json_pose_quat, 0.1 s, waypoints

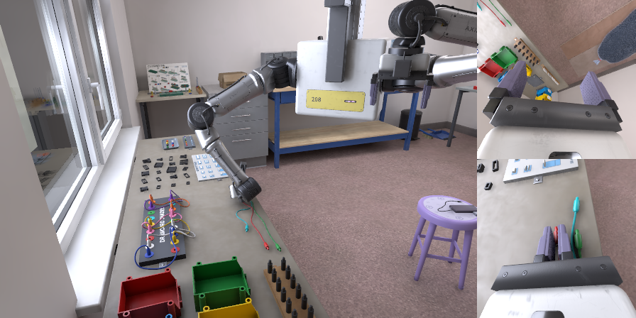R 232 -346 23, -61 -66 -45, -73 68 0, 10. L 430 221 482, 0 0 -100, 0 100 0, 94. Base. Camera 1225 250 634, -80 -47 -37, -49 87 -4
{"right": {"position": [0.232, -0.346, 0.023], "rotation": [0.481, 0.341, -0.780, 0.210], "gripper": 0.010}, "left": {"position": [0.430, 0.221, 0.482], "rotation": [0.000, 0.000, 1.000, 0.000], "gripper": 0.094}, "base": [0.000, 0.000, 0.000]}

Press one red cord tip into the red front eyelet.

{"right": {"position": [0.251, -0.346, 0.085], "rotation": [0.416, 0.306, -0.834, 0.194], "gripper": 0.000}, "left": {"position": [0.430, 0.220, 0.482]}}
